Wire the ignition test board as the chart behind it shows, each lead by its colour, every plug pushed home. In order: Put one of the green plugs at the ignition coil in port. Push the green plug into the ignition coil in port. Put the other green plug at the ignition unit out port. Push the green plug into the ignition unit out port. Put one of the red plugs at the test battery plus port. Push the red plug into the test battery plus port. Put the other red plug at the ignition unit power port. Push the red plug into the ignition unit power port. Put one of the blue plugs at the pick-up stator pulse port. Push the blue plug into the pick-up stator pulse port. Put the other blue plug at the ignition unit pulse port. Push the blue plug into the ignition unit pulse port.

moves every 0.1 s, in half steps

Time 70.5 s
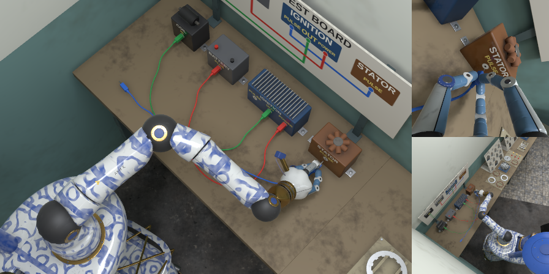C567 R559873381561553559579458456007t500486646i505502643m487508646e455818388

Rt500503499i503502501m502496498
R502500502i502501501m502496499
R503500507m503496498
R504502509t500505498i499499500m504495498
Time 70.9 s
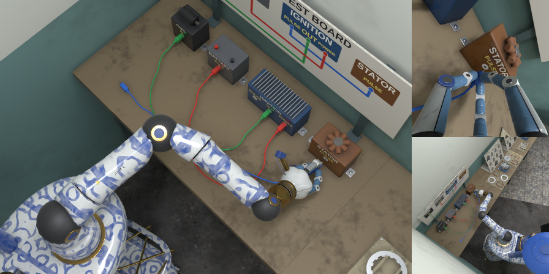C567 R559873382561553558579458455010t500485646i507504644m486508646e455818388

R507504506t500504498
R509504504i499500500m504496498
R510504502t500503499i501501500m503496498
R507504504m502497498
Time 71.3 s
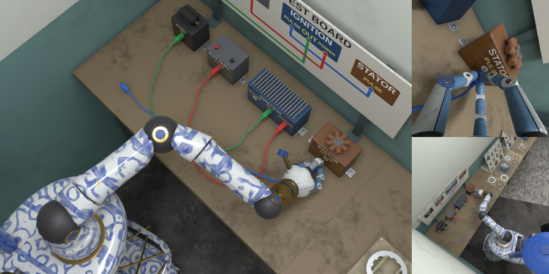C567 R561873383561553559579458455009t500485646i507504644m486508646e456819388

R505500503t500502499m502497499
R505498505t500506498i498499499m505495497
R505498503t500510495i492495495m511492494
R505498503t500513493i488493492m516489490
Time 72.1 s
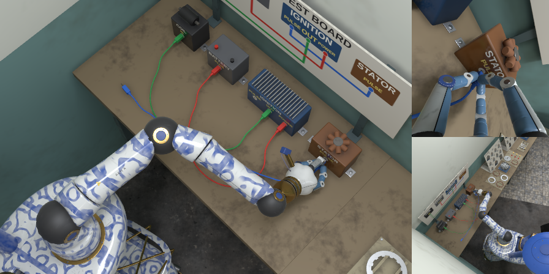C567 R563873384561553558579458455004t500487645i502501641m488508646e456819387

R505502507
R507504506
R507506506i495497497m513488492
hold
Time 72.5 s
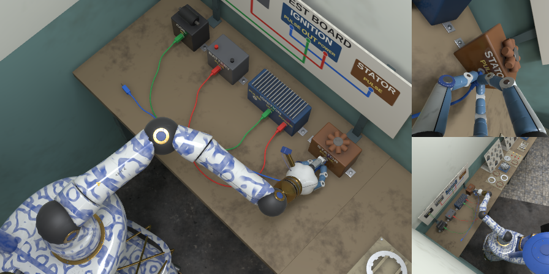C567 R563873385561553558579458455004t500486646i502501641m488507646e456819387

R503502505
R501500504t500511494i496498497m513489492
hold
Rt500511495i496498498m512489493
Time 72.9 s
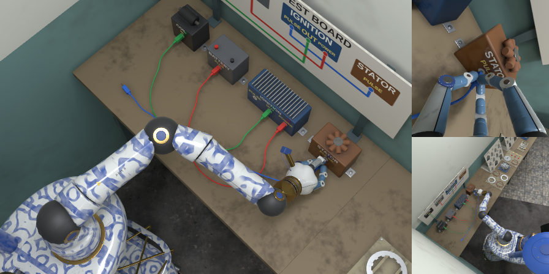C567 R563873385561553558579458455004t500486646i502501641m487507646e456819387

hold
Ri495498497m513489492
Rt500507497i497499498m507494496
Rt500501500i500500499m501499500
Rt500499500i501501500m499500500
Rt500498499i502501500m499501499
Rt500498499i503502501m498500499
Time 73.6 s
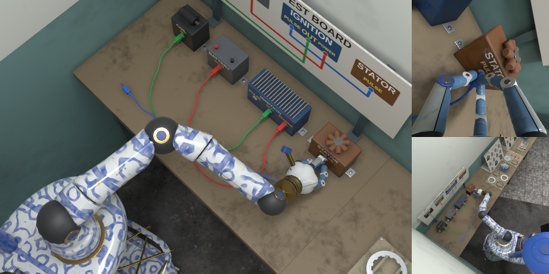C567 R563873385561553559579458455008t500484646i503502641m486509646e456819387

Rt500498500i503502501m498501500
Rt500495500i509505502m495502500
Rt500495501i511506504m496502501
Rt500497501i511506504m498501501
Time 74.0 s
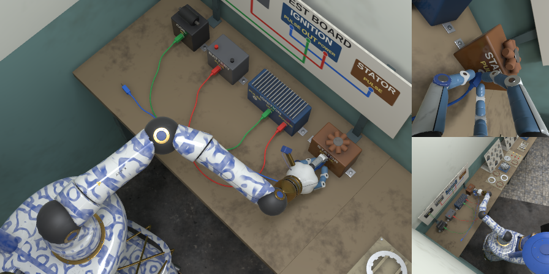C567 R563873385561553559579458455020t500479646i512507644m482511646e456819387

hold
R493500492500498498500i505503502
R478500479505498495500e497502504
R475500474508500493500
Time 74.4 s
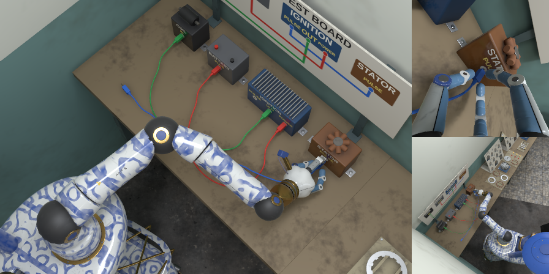C567 R560873382562550560578457455025t500479647i518510646m482511647e456819387

R485500485
R497500495500500498500
hold
Rt500506500i496498500m505497500
hold
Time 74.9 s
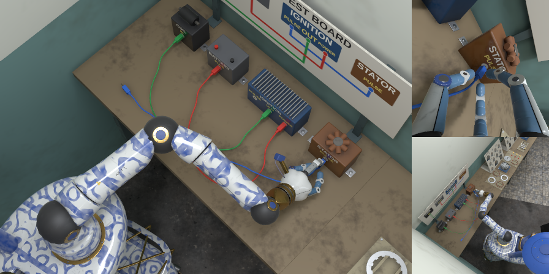C567 R560873381563549560577456454024t500480647i518510647m483510647e456819388

Rt500506500i496498500m505497500
Rt500506500i496498500m505497500
Rt500505500i496498500m505497500
Ri496497500
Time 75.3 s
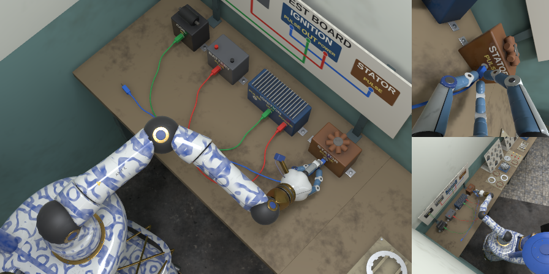C567 R560873381563549560578456454010t500488647i513507647m489507647e456819388

Rt500502499i498499499m502498499
Rt500505497i495497497m506497496
R502500502t500501500i498499500m501500500
R507500508i501500500
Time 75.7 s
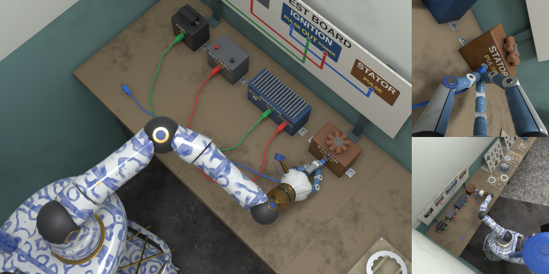C567 R560873381563549560577456454002t500491646i508505645m493504645e456819388

R510502510t500502499i498499499m503498498
R512502513t500504498i495497497m507496496
R514502513
R514500513
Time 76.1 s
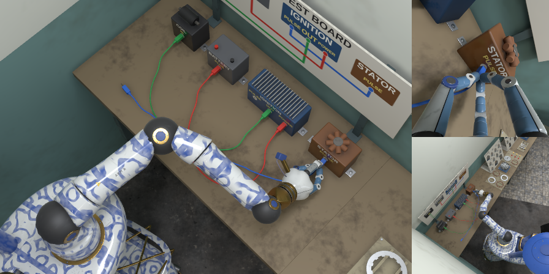C567 R561873382563549560578456454001t500490646i506503644m492505646e456819387

R516500513i498499499
R514500513
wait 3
R510500510
hold
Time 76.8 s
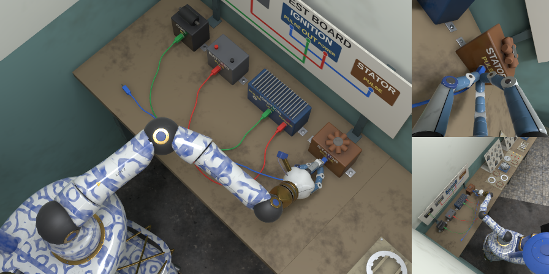C567 R561873382563549560578457455001t500490646i506503644m492504646e456819387

hold
R507502508
R505502505t500501499i502501500m503499498
R502502502t500493500i508505502m495504500
R500500500t500488501i513508503m489507501
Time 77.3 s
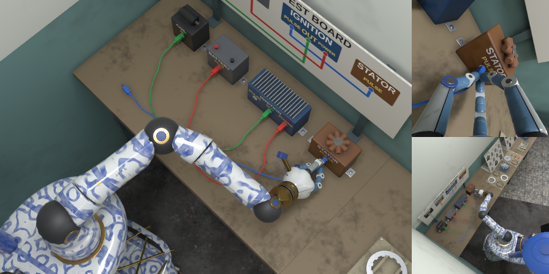C567 R561873382563549560578456455003t500489646i508504644m492504645e456819387

R498500500t500487501i512508502m487508501
R493498496t500491501i508505501m491505501
R477484485
R458468477500496500500t500499500e486476509
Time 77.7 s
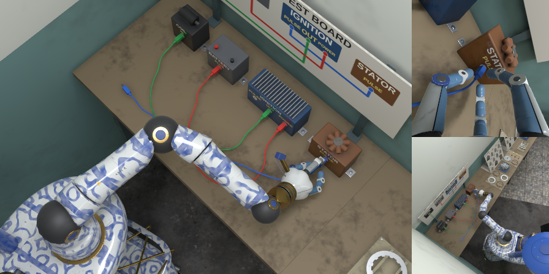C567 R559871381563549560577456454030t500476647i519511646m480511646e455817388

R434460484500486502500e484470509
R416460501500476502500e480464510
R407466517500470502500e474466515
R404474531498468502500e471472521
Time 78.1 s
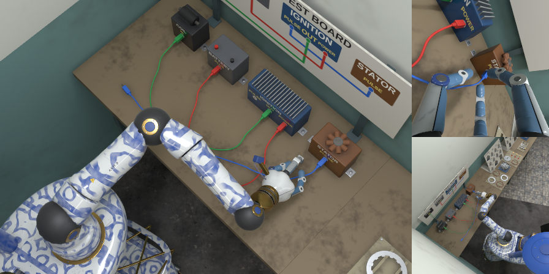C567 R542863381554549568583456466031t500476647i520512646m480511646e450810391

R404482539498468502500
R403486543499468504500e465456513
R405488546499468504500e463440500
R408490548498468502500e459428491
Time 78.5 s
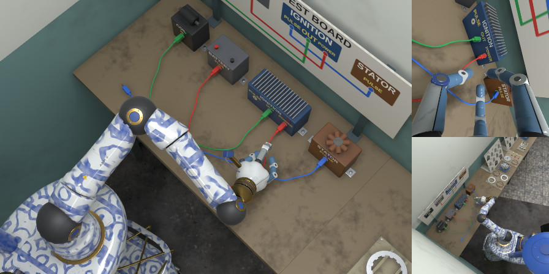C567 R521860389538551578589457485031t500476647i520512646m480511646e442801394

R405492552498468502500e457434493
R405494552497468504500e457442493
R407496552497466504500e456452495
R407498552498466502500e454466505
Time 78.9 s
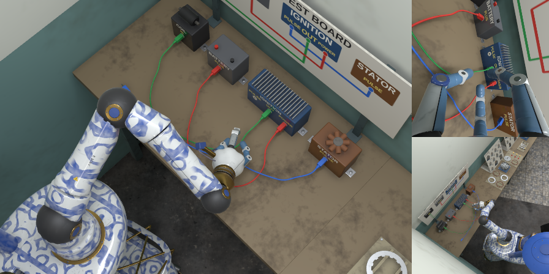C567 R503859399522552583590457503031t500476647i520512646m480511646e432788393

R407500552498468502500e452478515
R409500555498468502500e454470507
R409502555498468502500e454464495
R409502553498468502500e451472500
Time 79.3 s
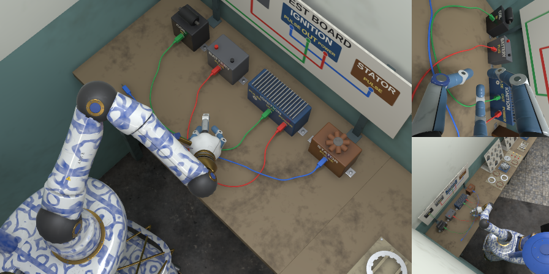C567 R483859410503553585587457524031t500476647i520512646m480511646e421781394

R409506555498468502500e451484510
R409508557498468502500e450490514
R411510555498470502500e450494514
R413510555498470500500e450496514
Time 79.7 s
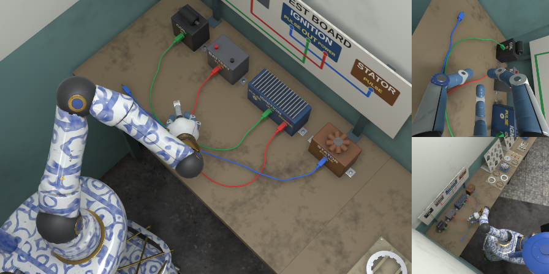C567 R460861423482555582579458546031t500476647i520512646m480511646e410779396

R411514557498470500500e452500515
R413520555498470500500e456504515
R415524556498470500500e459510518
R419530557498470500500e463516521
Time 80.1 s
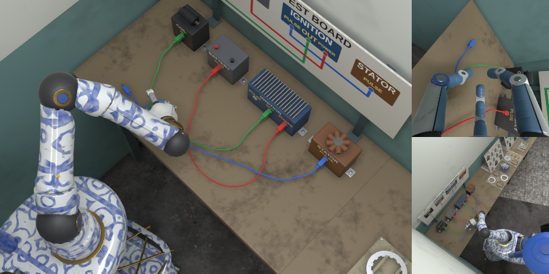C567 R443865434467556576568458561031t500476647i520512646m480511646e400779399

R426536552498472500500e470524524
R433544547500474500500e478530528
R452546535500480500500e490534527
R470542524500488500500e497532522
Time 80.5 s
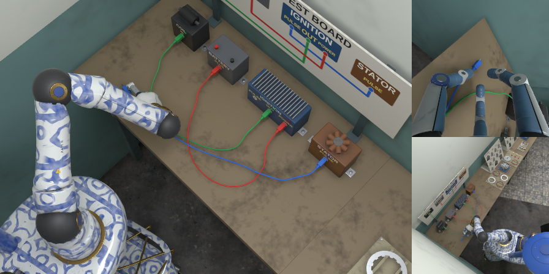C567 R426875445452557566553459574031t500476647i520512646m480511646e395785405

R487526512500494500500
R495510503
R500502500
hold
